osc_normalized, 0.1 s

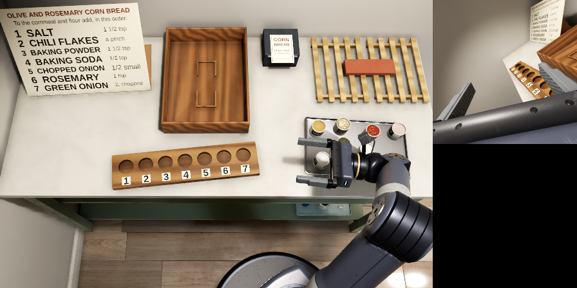R 345 -239 252, 74 66 -7, 62 -73 -28, 110. Base. Camera 222 142 1202, 29 -24 -93, -64 -77 0

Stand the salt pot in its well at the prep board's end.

[-0.003, 0.000, 0.001, 0.000, 0.000, 0.000, -1.00, -0.094, -0.166, -0.016]
